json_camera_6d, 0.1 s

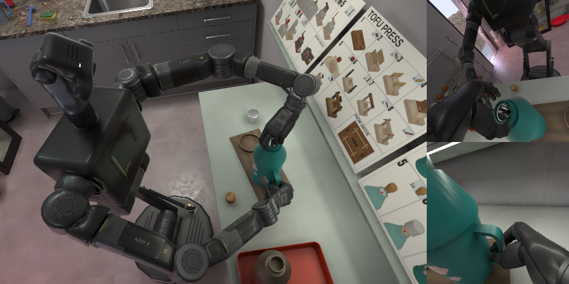R 254 170 1029, -7 -16 98, 98 -18 4, 0, tips 15 39 124, 24 47 125, 6 48 126, -10 41 61, -21 40 55. L 209 -10 900, 7 57 82, 75 -57 34, 61, tips 15 -9 124, 24 -85 125, 6 -84 125, -10 -41 63, -22 -40 57. Base. Camera 1849, -7 -57 -82
{"right": {"position": [0.254, 0.170, 1.029], "rotation": [-0.170, -0.970, -0.173, 0.983, -0.180, 0.044], "gripper": 0.000, "thumb": [0.015, 0.039, 0.124], "index": [0.024, 0.047, 0.125], "middle": [0.006, 0.048, 0.126], "ring": [-0.010, 0.041, 0.061], "little": [-0.021, 0.040, 0.055]}, "left": {"position": [0.209, -0.010, 0.900], "rotation": [-0.663, -0.586, 0.466, 0.745, -0.572, 0.342], "gripper": 0.061, "thumb": [0.015, -0.009, 0.124], "index": [0.024, -0.085, 0.125], "middle": [0.006, -0.084, 0.125], "ring": [-0.010, -0.041, 0.063], "little": [-0.022, -0.040, 0.057]}, "base": [0.000, 0.000, 0.000]}

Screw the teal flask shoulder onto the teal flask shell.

{"right": {"position": [0.254, 0.170, 1.029], "rotation": [-0.170, -0.970, -0.172, 0.983, -0.180, 0.045], "gripper": 0.000, "thumb": [0.015, 0.044, 0.122], "index": [0.023, 0.045, 0.124], "middle": [0.006, 0.045, 0.124], "ring": [-0.010, 0.041, 0.060], "little": [-0.021, 0.040, 0.056]}, "left": {"position": [0.181, -0.014, 0.888], "rotation": [-0.870, -0.399, 0.291, 0.493, -0.727, 0.477], "gripper": 0.060, "thumb": [0.016, -0.009, 0.124], "index": [0.023, -0.085, 0.125], "middle": [0.007, -0.084, 0.125], "ring": [-0.010, -0.041, 0.065], "little": [-0.022, -0.040, 0.058]}, "base": [0.000, 0.000, 0.000]}
